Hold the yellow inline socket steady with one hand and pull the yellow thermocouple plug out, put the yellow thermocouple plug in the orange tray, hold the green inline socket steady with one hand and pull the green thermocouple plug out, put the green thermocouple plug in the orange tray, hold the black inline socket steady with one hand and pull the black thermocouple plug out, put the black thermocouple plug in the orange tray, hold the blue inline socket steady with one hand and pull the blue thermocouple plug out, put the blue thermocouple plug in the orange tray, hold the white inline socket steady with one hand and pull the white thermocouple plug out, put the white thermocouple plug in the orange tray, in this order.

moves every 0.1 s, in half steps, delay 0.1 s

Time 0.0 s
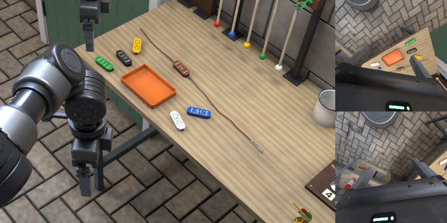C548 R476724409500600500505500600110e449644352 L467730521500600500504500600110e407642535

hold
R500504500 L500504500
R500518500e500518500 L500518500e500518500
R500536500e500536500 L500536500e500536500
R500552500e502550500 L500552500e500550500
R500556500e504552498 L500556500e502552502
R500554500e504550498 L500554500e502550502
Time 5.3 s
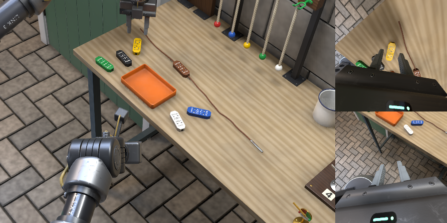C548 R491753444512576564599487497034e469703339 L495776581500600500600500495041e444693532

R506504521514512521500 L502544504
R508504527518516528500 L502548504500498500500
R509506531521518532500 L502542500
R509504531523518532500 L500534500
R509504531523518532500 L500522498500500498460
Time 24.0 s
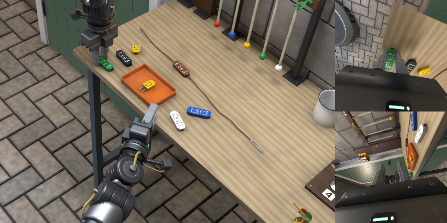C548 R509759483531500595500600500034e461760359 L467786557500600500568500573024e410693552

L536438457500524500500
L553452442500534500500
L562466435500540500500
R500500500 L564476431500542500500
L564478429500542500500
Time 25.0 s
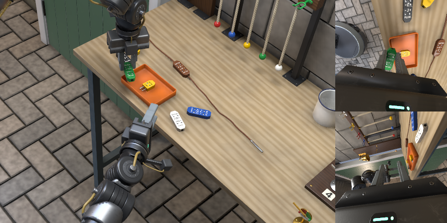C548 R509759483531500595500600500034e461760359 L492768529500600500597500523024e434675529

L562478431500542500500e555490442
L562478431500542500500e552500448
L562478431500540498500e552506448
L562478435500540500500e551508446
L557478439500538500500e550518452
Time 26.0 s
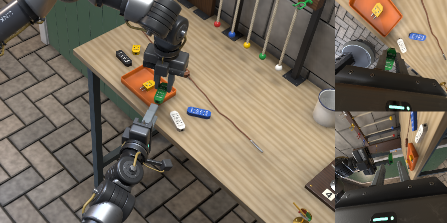C548 R509759483531500595500600500034e461760359 L515760503500600500595500470024e453680511

hold
L500498498
hold
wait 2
R505498514
R509498531
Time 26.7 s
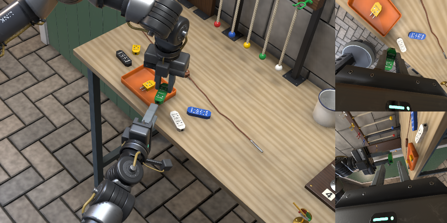C548 R509759483531500595500600500034e461760359 L515760503500600500595500469024e454680510

R512498543
R512498545500498500500
R513498539
R509498531
R507500517
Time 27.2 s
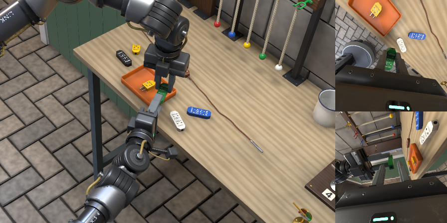C548 R512759492530500595500600500034e459756370 L515760503500600500595500469024e454680510

hold
hold
R500498500500500500466
hold
hold
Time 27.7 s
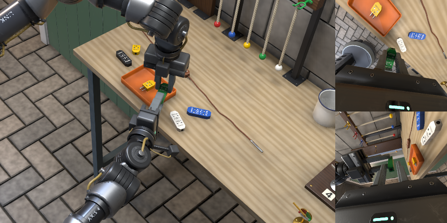C548 R513759494530500595500600500014e458755374 L515760503500600500595500469024e454680510

hold
L500500502
L503500512
L508500525
R498500498 L511500537
L512502547502496498500e506516504
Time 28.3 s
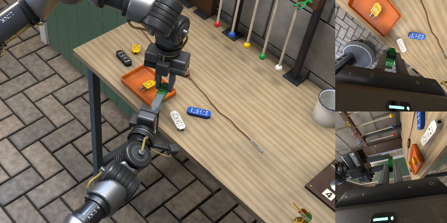C548 R513759494530500595500600500012e457755375 L516759504499600499595500469024e454680510

L508504551502488498500e501516512
L498508552500480500500e495510516
L486514551500470500500e486500523
L478518548500462500500e479500530
L474518542500458498500
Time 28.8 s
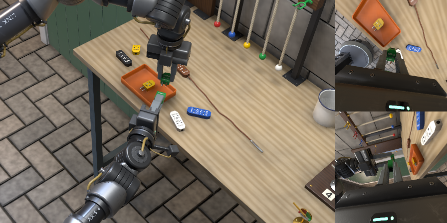C548 R513759494530500595500600500012e458755374 L516761516500600500598500480024e454683513

L474518542500458500500
L474520542500460500500e479506532
L476520542500460500500e480506528
L474520542502458500500
L474518542500458500500
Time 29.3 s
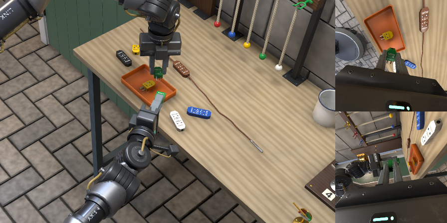C548 R513759494530500595500600500012e458755374 L511766526500600500599500514024e448684521

L474518542500458500500
L474518542500460500500e480506526
L474520542500458500500
L474520542500458500500
L475528540500460500500
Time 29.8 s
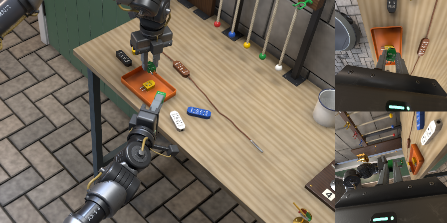C548 R513759494530500595500600500012e458755374 L505771536500600500588500547024e444686528

L479538536500466500500
L486550525500476500500
L493558513502486500500
L498554504
L498546500500500500514
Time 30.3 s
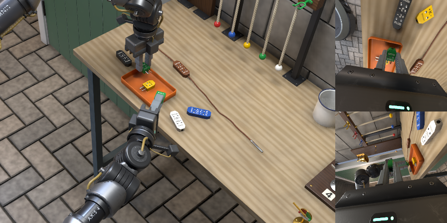C548 R513759494530500595500600500012e458755374 L501780544500600500574500567024e441693534

L500526498498500500505
hold
hold
L500494498
L500472500
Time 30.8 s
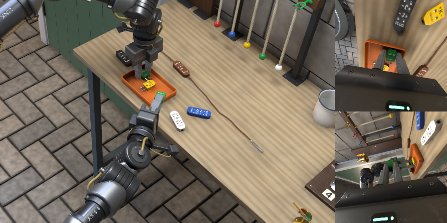C548 R513759494530500595500600500012e458755374 L500787544500600500573500568029e442696535

L500448498500502500500
L503428490500508498500
L508426479502516500500
L513442465502526500500e507454468
L518464453500536500513e515460465
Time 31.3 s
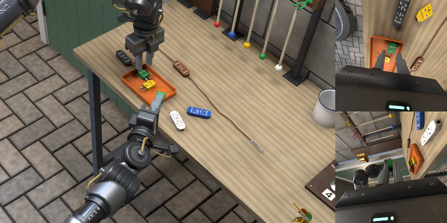C548 R512759494530500595500600500012e458755374 L501774541500600500578500563029e441687531

L520478448500540500500e515470467
L520480448500542500500e519478469
L520480448500540500500
L520480448500540500500
L520482448500540500500
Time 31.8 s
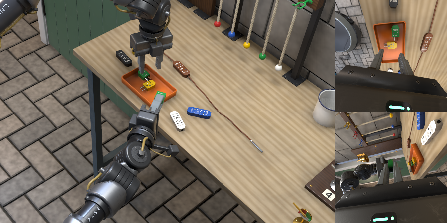C548 R513759494530500595500600500012e458755374 L506768529500600500594500534042e445682524

L522480448500540500500
L520480450500540500500
L520480448500540500500
L520482448500542500500
L522482448500540500500e519490465
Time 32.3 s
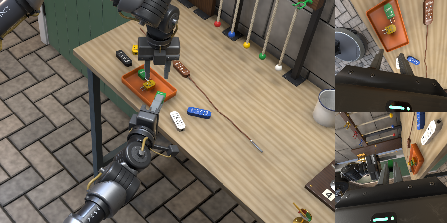C548 R513759494530500595500600500012e458755374 L511764518500600500600500505042e448678517

L522482450500538500500e520504476
L520482453500536500500e521518486
L515486465500530500500e519524494
L510490475498520500500e516520495
L505496486500510500500e510512497
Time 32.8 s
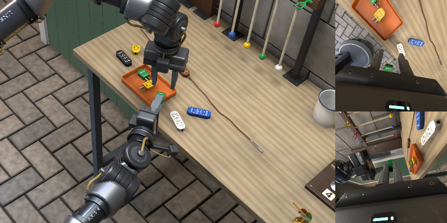C548 R513759494530500595500600500012e458755374 L516760507500600500597500474042e453679511

L501498492500504500500
hold
hold
hold
L494500481
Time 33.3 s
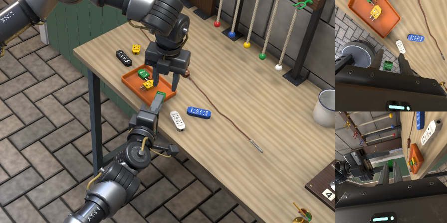C548 R513759494530500595500600500012e458755374 L516760505500600500595500470042e454680511

L487498463
L484498453
L485498459
L490500475
hold
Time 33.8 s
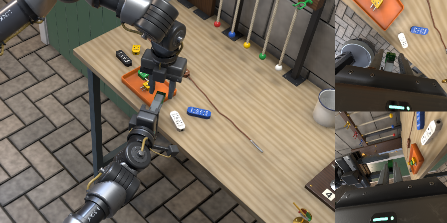C548 R513759494530500595500600500012e458755374 L513759497500600500595500470042e453679511

hold
L500498500500502502460
L500498500500502502460
L500500498500500500464
hold
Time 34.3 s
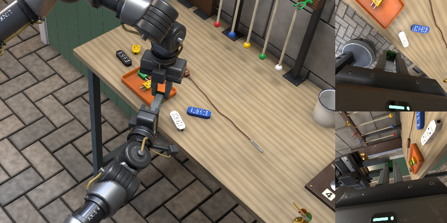C548 R512759494530500595500600500012e458755374 L513759497500600500595500469024e453679511

R500498500500502500514
R500498500502502500511
hold
hold
R498500498 L500500504
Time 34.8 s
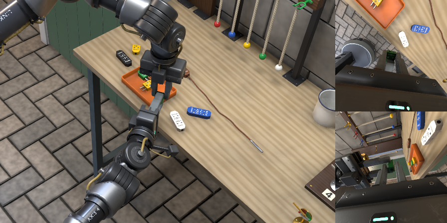C548 R513759494530499595500600501023e458755374 L513760497500600500595500470024e453679511

R495500484 L502500526500498500500
R491500469 L502502550500492500500
R490500457 L485508565500480500500e477498530
R485500459500500500511 L464516565500470500500e464498547
R487498463 L449520564500462500500e453502562
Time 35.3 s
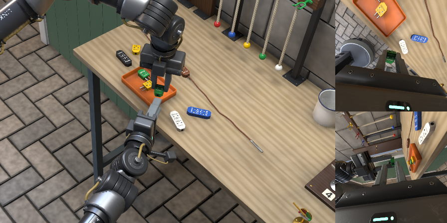C548 R511759488531500595500600500023e459758367 L512761506500600500597500478024e451680514

R486498471500498500500 L443522563500460500500e450510566
R494500481 L443522561500458500500e451506558
L445522562500458500500e449506554
R500498498500500500500 L447520562500460500500
L445520562500460500500e450512550
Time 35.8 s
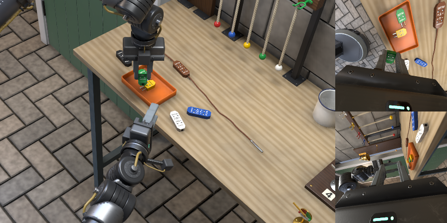C548 R509759483530500595500600500034e461760360 L499766521500600500599500511024e440680528

L445520564500460500500e448510546
L445522562500460502500e450512542
L445522562500460502500e450516542
L445522562500460500500e449512538
L445520564500460500500
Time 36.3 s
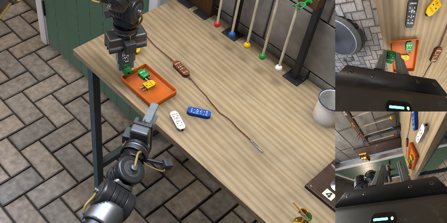C548 R509759483530500595500600500034e461760360 L486771536500600499591500543024e428684539

L445522562500460500500e449514532
L445524562500460502500e451516530
L449530558502462500500e455522528
L460542543502470500500
L474556526502482500500
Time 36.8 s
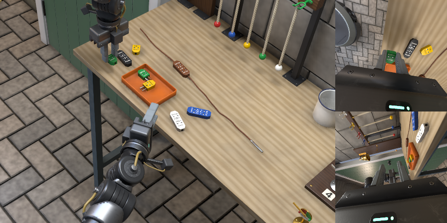C548 R509759483530500595500600500034e461760360 L474777550500600500572500569024e415688547

L489556513500492500500
L498546504500498500515
L500526500500498500505
hold
hold
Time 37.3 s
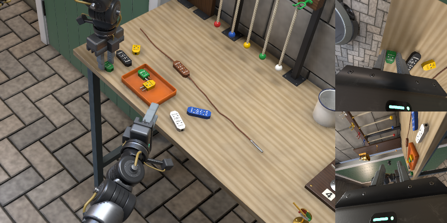C548 R509759483530500595500600500034e461760360 L471788553500600500568500573029e414694551

hold
hold
L500474500
L502448502500502500500
L513430513496508496500
L524436526493514493513
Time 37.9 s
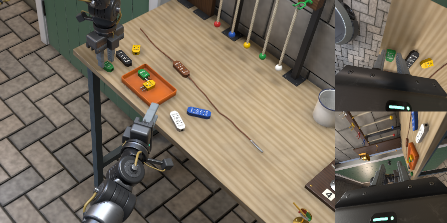C548 R509759483530500595500600500034e461760360 L472783553500600500568500573029e413692550

L538460545489520491500
L548486556487524489500
L542502552489522491500
L531504537493518491500
L516500519
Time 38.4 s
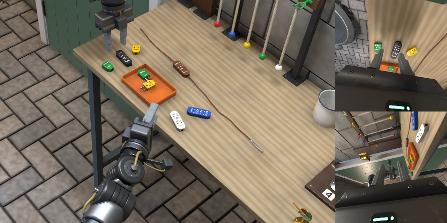C548 R509759483530500595500600500034e461760360 L481775564507599490580501561042e419690547

L507500507
hold
L500500500500500500500
hold
hold
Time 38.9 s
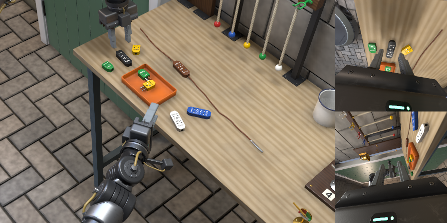C548 R509759483530500595500600500034e461760360 L482776565508599489581500558042e420690546

hold
L500518498
L500538500
L500552500
L500548502
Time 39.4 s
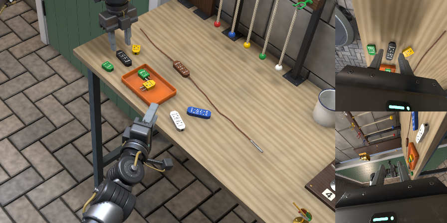C548 R509759483530500595500600500034e461760360 L482781565508599489581500558042e421693547

L500538500
L500528500
L498516498
hold
L500500500
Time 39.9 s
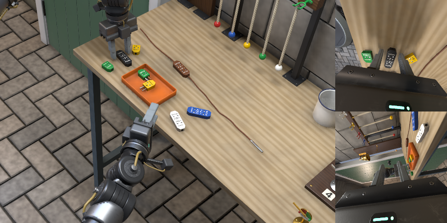C548 R509759483530500595500600500034e461760360 L482788565508599489581500558042e421696548

L500498500500500500460
L500500500500500500460
L500500498500500500460
hold
L500496500
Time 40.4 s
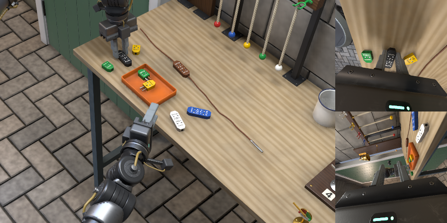C548 R509759483530500595500600500034e461760360 L482788565508599489581500558024e421696548

L500474498
L505448492500502500500
L514432471500512500500
L524434450500522500500
L538450427500530500500
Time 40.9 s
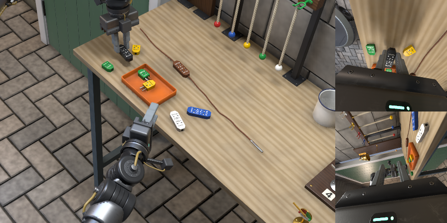C548 R509759483530500595500600500034e461760360 L484777561508599488585500553024e422690545

L547464414500536500500
L550474408500540500500
L550474404500542500500
L548472406500540500500
L550472404498540500500
